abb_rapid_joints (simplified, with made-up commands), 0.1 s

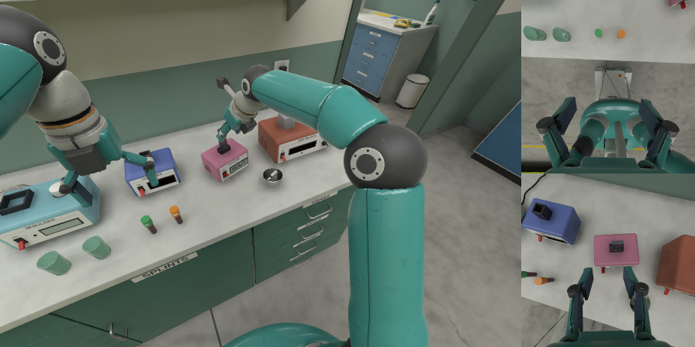R joints -8 29 72 -15 48 -9, 661 -183 230, 54 18 -82, 30 -95 0, 50. L joints -31 27 61 -17 102 29, 462 82 312, 0 0 -100, 0 -100 0, 96. Torso joints 497. Camera 133 -35 615, 62 -30 -72, -43 -90 0
T_ROB_R: MoveAbsJ [-7.9,28.8,71.9,-14.8,48.3,-8.9], v10, fine, tool0;
T_ROB_R: g_MoveTo 49.7;
T_ROB_L: MoveAbsJ [-31.0,27.1,61.2,-17.5,101.8,29.0], v10, fine, tool0;
T_ROB_L: g_MoveTo 96.0;
Set_torso [497.3];

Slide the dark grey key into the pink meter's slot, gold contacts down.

Stop;
